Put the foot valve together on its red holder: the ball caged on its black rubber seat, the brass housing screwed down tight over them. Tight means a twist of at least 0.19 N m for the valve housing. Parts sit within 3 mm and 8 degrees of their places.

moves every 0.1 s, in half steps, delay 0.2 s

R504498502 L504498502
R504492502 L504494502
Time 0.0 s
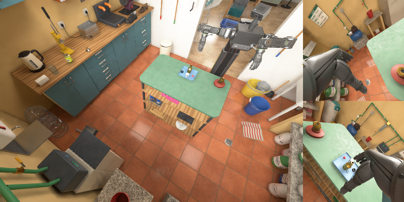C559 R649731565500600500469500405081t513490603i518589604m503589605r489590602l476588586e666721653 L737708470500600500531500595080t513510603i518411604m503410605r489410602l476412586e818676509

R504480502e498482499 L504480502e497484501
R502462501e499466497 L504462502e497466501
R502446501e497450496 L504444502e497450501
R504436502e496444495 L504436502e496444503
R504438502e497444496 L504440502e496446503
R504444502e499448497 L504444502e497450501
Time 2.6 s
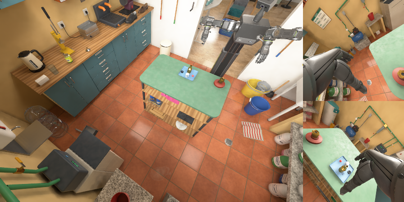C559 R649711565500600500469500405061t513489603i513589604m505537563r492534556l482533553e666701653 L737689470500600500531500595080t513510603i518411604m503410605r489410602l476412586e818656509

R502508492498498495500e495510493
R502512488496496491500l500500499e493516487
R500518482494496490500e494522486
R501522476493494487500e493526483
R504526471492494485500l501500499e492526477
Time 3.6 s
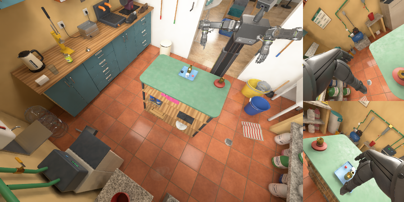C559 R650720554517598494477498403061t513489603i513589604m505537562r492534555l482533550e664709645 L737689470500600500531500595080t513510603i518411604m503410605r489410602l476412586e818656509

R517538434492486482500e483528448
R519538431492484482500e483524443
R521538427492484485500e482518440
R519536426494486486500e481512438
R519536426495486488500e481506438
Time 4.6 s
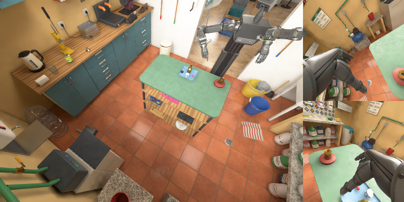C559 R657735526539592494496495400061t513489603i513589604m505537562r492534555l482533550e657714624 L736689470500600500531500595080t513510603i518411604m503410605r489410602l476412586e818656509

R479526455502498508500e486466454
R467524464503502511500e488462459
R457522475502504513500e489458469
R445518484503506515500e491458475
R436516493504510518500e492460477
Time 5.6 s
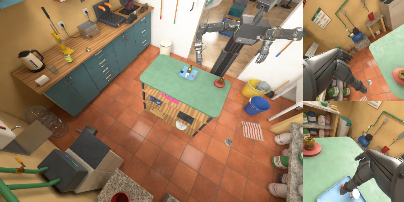C559 R636745515522598498491500400061t513489603i513589604m505537562r492534555l482533550e652698609 L736689470500600500531500595080t513510603i518411604m503410605r489410602l476412586e818656509

R414498538504516518500e498474504
R417496542502516517500e500474504 Le494502499
R423494543503516515500e498480508
R429494544503516515500e499480506 Le496502500
R437494541504514514500e501484503
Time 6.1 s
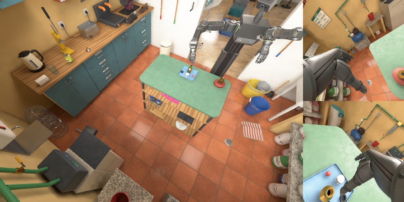C559 R617745522510599499480501402061t513489603i513589604m505537562r492534555l482533550e652693611 L736689470500600500531500595080t513510603i518411604m503410605r489410602l476412586e818656509

R445494539502512513500e503486504
R454494535502510510500e500488504 Le496498500
R463494530502510510500e502490501
R473494526e501494503
R482496517502506505500e502496501
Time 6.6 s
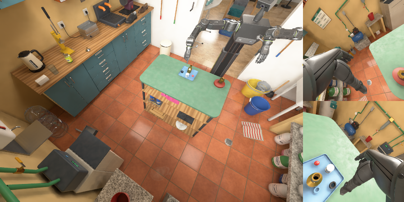C559 R605744530502600500472500404061t513489603i513589604m505537562r492534555l482533550e652690612 L737689470500600500531500595080t513510603i518411604m503410605r489410602l476412586e818656509

R492496511e498498495
hold
hold
hold
R504498502
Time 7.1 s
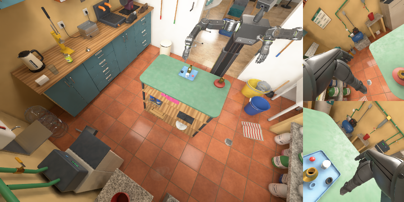C559 R602744532500600500469500405061t513489603i513589604m505537562r492534555l482533550e652689613 L737689470500600500531500595080t513510603i518411604m503410605r489410602l476412586e818656509

hold
R505496503
R507496504
hold
R505496503
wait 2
R504520502t500502501i500494502
R504546502t500507501i500489501
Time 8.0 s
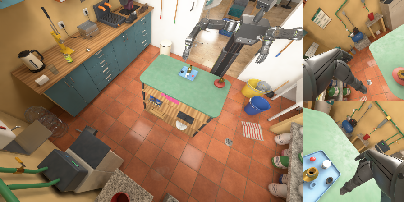C559 R602744532500600500469500405061t513489603i513589604m505537562r492534555l482533550e652689614 L737689470500600500531500595080t513510603i518411604m503410605r489410602l476412586e818656509

R504580502t500512501i500485501
R504604502t500512501i500489500
R504620502i500490500
R504626502t500504499i500495500
R504616502t500503498i500496500
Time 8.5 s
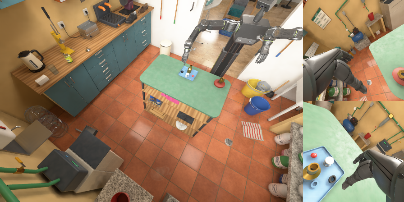C559 R602758532500600500469500405040t513502606i513573605m505537562r492534555l482533550e652691611 L737689470500600500531500595080t513510603i518411604m503410605r489410602l476412586e818656509

R505598503t500508499i500498500
R505570503t500502500i500494499e504534466
R505546503t501514499i502482497m500500498r500500498l500500498e503524472
R503524504t500503500i500501500m500499500r500500501l500500501
Ri499506501m500500501r500500501l500500501
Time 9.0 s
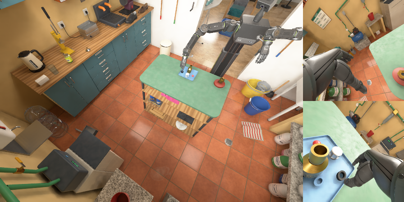C559 R602780532500600500469500405026t513511605i513561605m505537562r492534555l482533549e653700602 L736689470500600500531500595080t513510603i518411604m503410605r489410602l476412586e818656509

Rl500500501
hold
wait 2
R504496500498500499500
hold
R504494500
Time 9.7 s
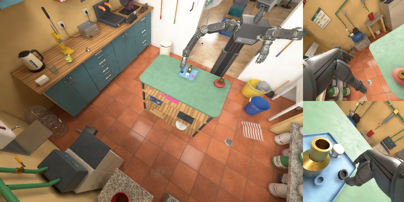C559 R602781532500600500469500405027t513512604i512566606m505537563r492534555l482533550e653701602 L737689470500600500531500595080t513510603i518411604m503410605r489410602l476412586e818656509

hold
hold
hold
R504512505
R506528506502500501500
R506540506
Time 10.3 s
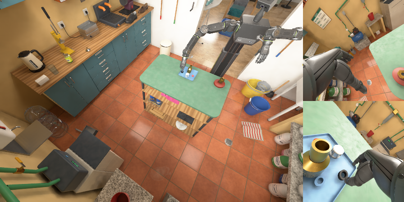C559 R602781532500600500469500405027t513512604i512566606m505537563r492534555l482533550e653701602 L737689470500600500531500595080t513510603i518411604m503410605r489410602l476412586e818656509

R505542503
R505536503e508538486
R504528502
R503516504
hold
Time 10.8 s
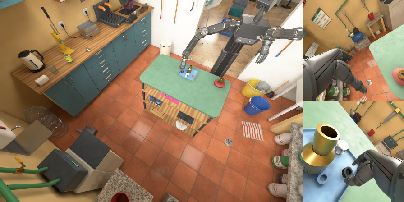C559 R603789532500600500469501405027t513512604i512567606m505537563r492534555l482533550e654708599 L736689470500600500531500595080t513510603i518411604m503410605r489410602l476412586e818656509

R504500502
hold
hold
hold
Rt500506500i500495500
hold
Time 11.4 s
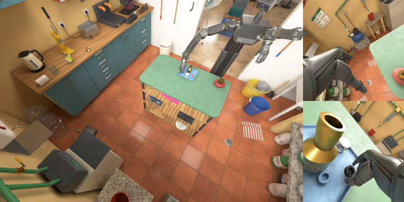C559 R603791533500600500469500405027t513512604i512567606m505537563r492534555l482533550e654709599 L737689470500600500531500595080t513510603i518411604m503410605r489410602l476412586e818656509

Ri500494500
Rt500504500i500494500
Rt500504500i500494500
Rt500504500
Rt500504499i501494499m500500499
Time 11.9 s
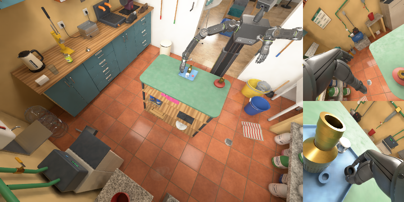C559 R603791533500600500469500405018t513518605i513560606m505537563r492534555l482533550e654709599 L737689470500600500531500595080t513510603i518411604m503410605r489410602l476412586e818656509

Rt500510498i501488497m500500497r500500498l500500498
Rt501515496i502484495l501500498
Rm500500497r500500497l501500498
Rt501517496i502484496m500500497l501500498
Rr500500498
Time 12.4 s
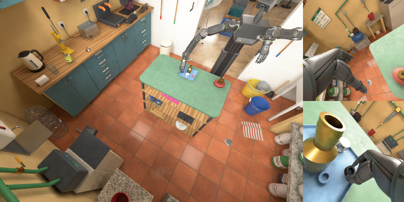C559 R603791533500600500469500405016t513519604i512557605m505537560r492534553l482533548e654709599 L736689470500600500531500595080t513510603i518411604m503410605r489410602l476412586e818656509

R504494502m500500497r500500498l500500498
R504474502
R504452502i503484495m500500498r500500498l500500498
R504422502m500500498r500500498
R506400501
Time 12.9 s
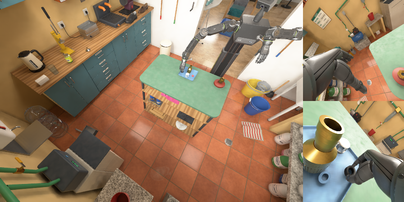C559 R603789533500600501469501405015t513519605i512558606m505537556r492534551l482533546e654708599 L736689470500600500531500595080t513510603i518411604m503410605r489410602l476412586e818656509

R510380498t502516496m500501498r500501498l500501498
R518372496
R542380484
R567396472
R594426459
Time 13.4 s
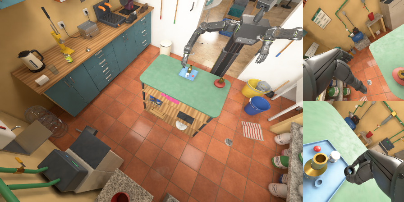C559 R604768532500600500469500405016t513519605i513557605m505538553r492534548l482534543e652697608 L737689470500600500531500595080t513510603i518411604m503410605r489410602l476412586e818656509

R610454450r500501499l500501499
R623478443
R626490442e499488481 Le496502500
R626496442
R628498443 L504498502
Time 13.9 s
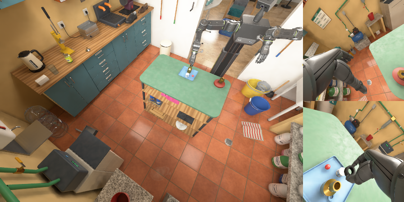C559 R624756523500600501469500405016t513519605i513557605m505538553r492535547l482535543e652693614 L737689470500600500531500595080t513510603i518411604m503410605r489410602l476412586e818656509

R628498443
R628498443
R626498442
R626498442e505494426
R625500444e509490419
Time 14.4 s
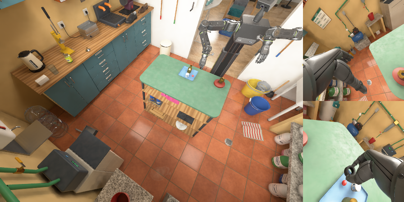C559 R652756510500600501469500405016t513519605i513557605m505538553r492535547l482535542e652691604 L737688470500600500531500595080t513510603i518411604m503410605r489410602l476412586e818656509

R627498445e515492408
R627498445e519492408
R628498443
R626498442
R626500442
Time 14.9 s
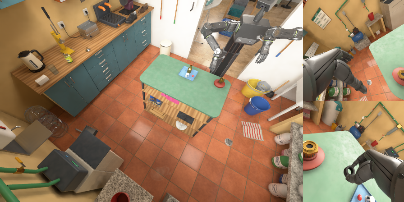C559 R678756498500600501469500405016t513519605i513557605m505538553r492535547l482535542e655689586 L737689470500600500531500595080t513510603i518411604m503410605r489410602l476412586e818656509

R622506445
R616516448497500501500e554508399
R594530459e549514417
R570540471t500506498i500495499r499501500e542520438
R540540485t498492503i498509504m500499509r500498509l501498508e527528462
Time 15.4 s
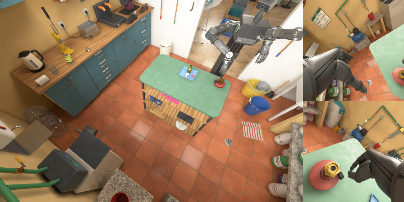C559 R700758487500600500469500405000t514533602i515544601m505538553r492535547l482535542e663691570 L737688470500600500531500595080t513510603i518411604m503410605r489410602l476412586e818656509

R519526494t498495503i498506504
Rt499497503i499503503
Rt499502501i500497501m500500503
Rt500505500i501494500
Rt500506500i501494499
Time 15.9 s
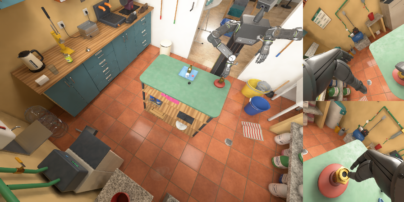C559 R707764485500600500469499405002t513528605i513549606m505537562r492533556l482533550e668694562 L737689470500600500531500595080t513510603i518411604m503410605r489410602l476412586e818656509

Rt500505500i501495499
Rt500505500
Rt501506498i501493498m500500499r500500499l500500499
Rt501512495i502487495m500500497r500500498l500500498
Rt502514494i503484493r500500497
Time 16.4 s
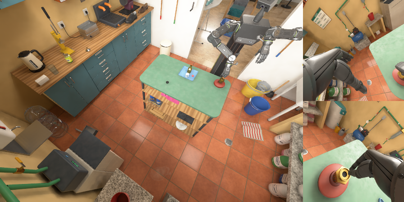C559 R707764485500600499469499405000t512534605i514544606m505536563r492533556l482533550e668694562 L737689470500600500531500595080t513510603i518411604m503410605r489410602l476412586e818656509

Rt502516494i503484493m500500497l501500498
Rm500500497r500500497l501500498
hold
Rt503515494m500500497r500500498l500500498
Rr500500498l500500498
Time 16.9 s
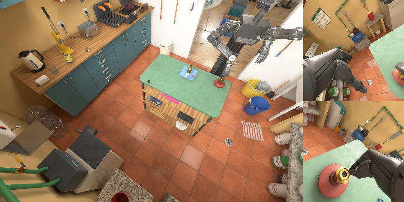C559 R707764485500600499469499405000t511535604i514542605m505537558r492533552l483533547e668694562 L737688470500600500531500595080t513510603i518411604m503410605r489410602l476412586e818656509

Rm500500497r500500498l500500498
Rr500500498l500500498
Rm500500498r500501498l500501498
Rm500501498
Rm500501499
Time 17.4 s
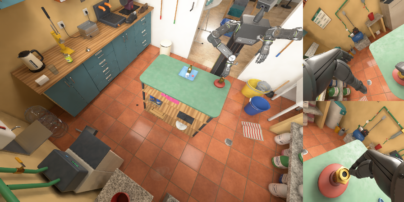C559 R707764485500600499469499405000t511536604i514542605m505537554r492533549l482533544e668694562 L737688470500600500531500595080t513510603i518411604m503410605r489410602l476412586e818656509

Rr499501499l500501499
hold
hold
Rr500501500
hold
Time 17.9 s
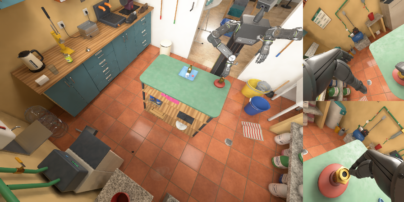C559 R707764485500600499469499405000t511536604i514542605m505538553r491535547l482535543e668694562 L737688470500600500531500595080t513510603i518411604m503410605r489410602l476412586e818656509

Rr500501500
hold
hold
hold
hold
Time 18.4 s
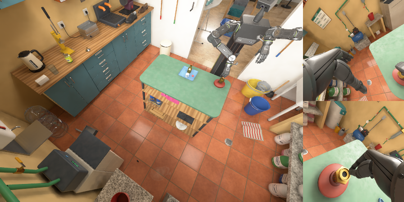C559 R707764485500600499469499405000t511536604i514542605m505538553r492536547l482535543e668694562 L737688470500600500531500595080t513510603i518411604m503410605r489410602l476412586e818656509

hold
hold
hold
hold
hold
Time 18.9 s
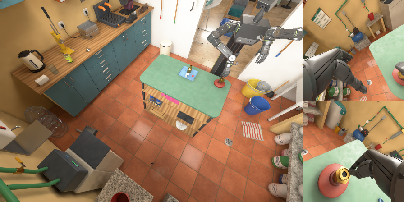C559 R707764485500600499469499405000t511536604i514542605m505538553r492536547l482535543e668694562 L737688470500600500531500595080t513510603i518411604m503410605r489410602l476412586e818656509

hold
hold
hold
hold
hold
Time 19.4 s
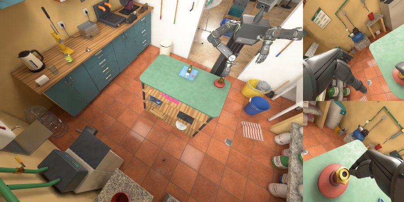C559 R707764485500600499469499405000t511536604i514542605m505538553r492536547l482535543e668694562 L737688470500600500531500595080t513510603i518411604m503410605r489410602l476412586e818656509

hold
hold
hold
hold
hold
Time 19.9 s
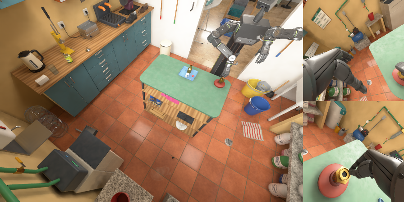C559 R707764485500600499469499405000t511536604i514542605m505538553r492536547l482535543e668694562 L737688470500600500531500595080t513510603i518411604m503410605r489410602l476412586e818656509

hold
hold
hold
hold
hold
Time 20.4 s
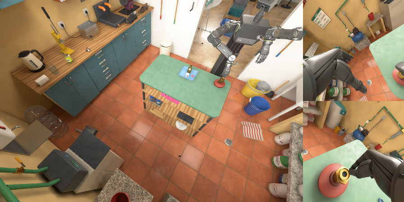C559 R707764485500600499469499405000t511536604i514542605m505538553r492536547l482535543e668694562 L737688470500600500531500595080t513510603i518411604m503410605r489410602l476412586e818656509

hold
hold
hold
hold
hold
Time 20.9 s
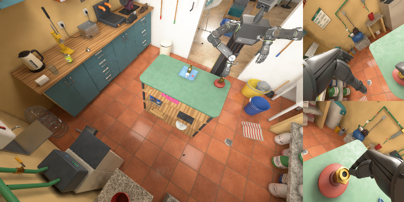C559 R707764485500600499469499405000t511536604i514542605m505538553r492536547l482535543e668694562 L737688470500600500531500595080t513510603i518411604m503410605r489410602l476412586e818656509

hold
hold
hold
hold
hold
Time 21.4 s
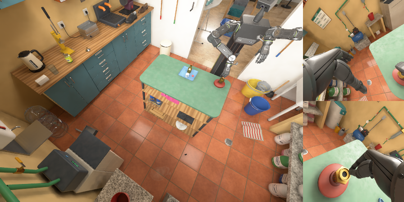C559 R707764485500600499469499405000t511536604i514542605m505538553r492536547l482535543e668694562 L737688470500600500531500595080t513510603i518411604m503410605r489410602l476412586e818656509

R502496501500502500500
R496480503500508500500t503510496i502489496m500500501l500500501
R490458506500516500500t502494500i500506501m500499504r500500501l501499503
R479432509500522500500t501477501i498519501m500499507r500499505l501498506
R467414514500524500500t501475500i498526501m500501506r500498507l500499504
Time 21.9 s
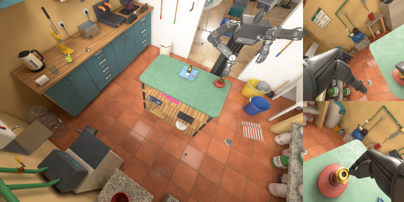C559 R706762485500600499465499406000t512534604i515542605m505537554r492536548l482534544e668693562 L737689470500600500531500595080t513510603i518411604m503410605r489410602l476412586e818656509

R450404521500526500500t500480500i498524499m500500505e481452531
R430402529500526500500t500490499i499513498m500500502r500499504l500500501
R410416538502526501500m500499502r500500502l500499502
R392434545502526501500
R382454548502526501500
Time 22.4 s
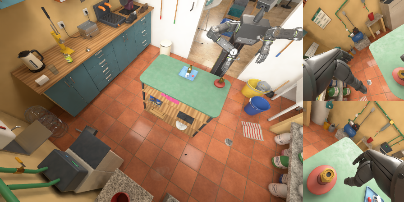C559 R695743489500600499449499414032t513509605i513570605m505537561r492533555l482533549e662685570 L737688470500600500531500595080t513510603i518411604m503410605r489410602l476412586e818656509

R376466550500526500500e469496576
R375474551500524500500e473496576
R374476553500524500500
R374476553502526501500
R375474551501526503500
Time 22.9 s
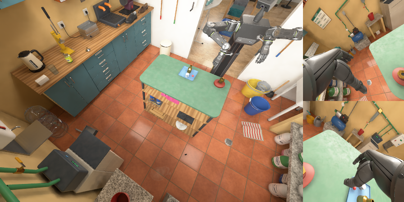C559 R669736498501600499434500424032t513508604i513570605m505536562r492534556l482532550e655683587 L736689470500600500531500595080t513510603i518411604m503410605r489410602l476412586e818656509

R375474551501526503500
R375476551499526502500
R375476551500526500500e494502545
R375476551500526500500e497498532
R375474551502526501500
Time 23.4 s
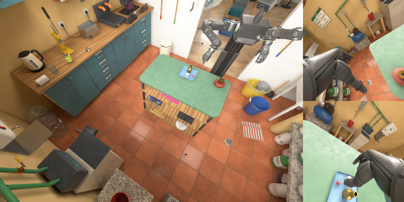C559 R642731509500600499422500438032t513508604i513570605m505536562r492534556l482532550e653685600 L737688470500600500531500595080t513510603i518411604m503410605r489410602l476412586e818656509

R377474552501526503500
R377474552501526503500
R380476552499526502500
R392478545499526502500
R407480539499526502500
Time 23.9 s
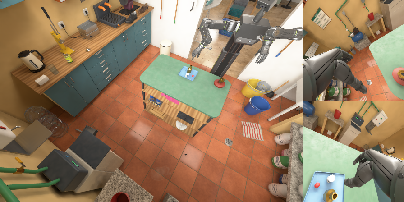C559 R615727519501600500411500454032t513508604i513570605m505536562r492534556l482532550e652685605 L737689470500600500531500595080t513510603i518411604m503410605r489410602l476412586e818656509

R428484530501526503500
R448488522501524503500
R470492514
hold
R499496502499504502500
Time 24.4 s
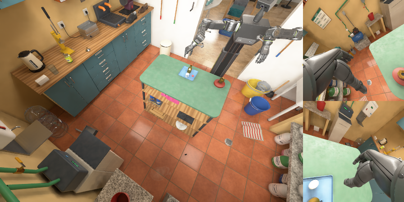C559 R600724525500600500405500469032t513508604i513570605m505536562r492534556l482532550e652685602 L737689470500600500531500595080t513510603i518411604m503410605r489410602l476412586e818656509

hold
hold
R504498500500500500500
R514498499500494500500
R532500492500486500500e500494504
R557502483500478500500
